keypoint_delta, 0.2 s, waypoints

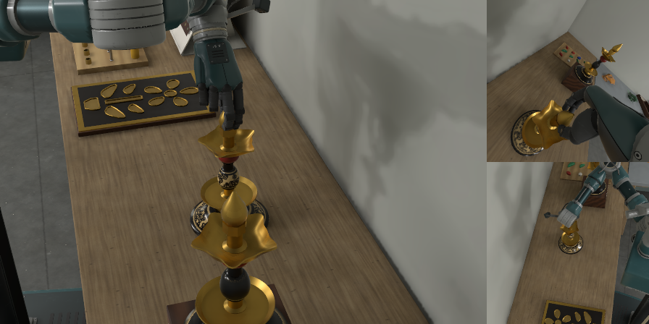R -28 651 1061, 0 100 -1, 27 -1 -96, 27, tips 15 25 125, 24 68 125, 6 68 125, -10 42 56, -22 42 51. Base. Camera 888, 0 58 82, 100 0 0

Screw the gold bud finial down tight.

R499500499502499485499499515t501503500i500499500m500499500r500499500l500500500 B500500500
